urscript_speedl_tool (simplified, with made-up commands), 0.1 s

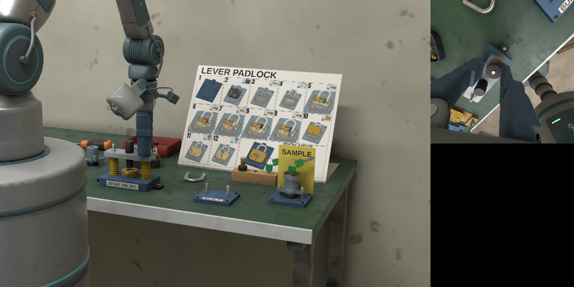R -169 419 1568, -1 100 0, -1 0 -100, 35. Base. Camera 518, 0 25 97, 100 -1 0

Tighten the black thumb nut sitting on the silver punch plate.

speedl(in_tool([0.029, -0.005, 0.002, 0.01, 0.04, -1.87]), a=5)
rq_move(186)
set_base([0.000, 0.000, 0.00])
